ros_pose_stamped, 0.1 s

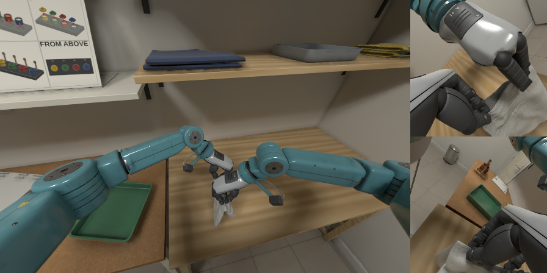R 360 -123 177, 1 2 -100, 24 97 3, 0, tips 15 34 125, 21 48 125, 6 48 126. L 444 -145 178, 0 -3 -100, 24 97 -3, 0, tips 15 -33 124, 21 -45 124, 5 -43 124. Base. Head -12 38. Camera 147 -18 632, 77 -16 -62, -21 -98 0
right_pose: {position: {x: 0.3604, y: -0.1235, z: 0.1774}, orientation: {x: 0.123, y: 0.992, z: 0.012, w: 0.003}}
right_gripper: {position: 0.0000}
right_thumb: {thumb_x: 0.0147, thumb_y: 0.0339, thumb_z: 0.1253}
right_index: {index_x: 0.0206, index_y: 0.0481, index_z: 0.1249}
right_middle: {middle_x: 0.0062, middle_y: 0.0481, middle_z: 0.1260}
left_pose: {position: {x: 0.4437, y: -0.1448, z: 0.1778}, orientation: {x: -0.123, y: -0.992, z: 0.013, w: 0.001}}
left_gripper: {position: 0.0000}
left_thumb: {thumb_x: 0.0153, thumb_y: -0.0325, thumb_z: 0.1237}
left_index: {index_x: 0.0209, index_y: -0.0452, index_z: 0.1239}
left_middle: {middle_x: 0.0046, middle_y: -0.0435, middle_z: 0.1239}
base: {forward: 0.0000, left: 0.0000, turn_left: 0.000}
head: {pan: -0.209, tilt: 0.664}

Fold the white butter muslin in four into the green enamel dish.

right_pose: {position: {x: 0.3606, y: -0.1235, z: 0.1772}, orientation: {x: 0.123, y: 0.992, z: 0.012, w: 0.002}}
right_thumb: {thumb_x: 0.0187, thumb_y: 0.0680, thumb_z: 0.1099}
right_index: {index_x: 0.0188, index_y: 0.0279, index_z: 0.1146}
right_middle: {middle_x: 0.0048, middle_y: 0.0367, middle_z: 0.1195}
left_pose: {position: {x: 0.4438, y: -0.1447, z: 0.1773}, orientation: {x: -0.123, y: -0.992, z: 0.013, w: 0.001}}
left_thumb: {thumb_x: 0.0180, thumb_y: -0.0601, thumb_z: 0.1126}
left_index: {index_x: 0.0183, index_y: -0.0277, index_z: 0.1153}
left_middle: {middle_x: 0.0053, middle_y: -0.0372, middle_z: 0.1197}
head: {pan: -0.212, tilt: 0.664}
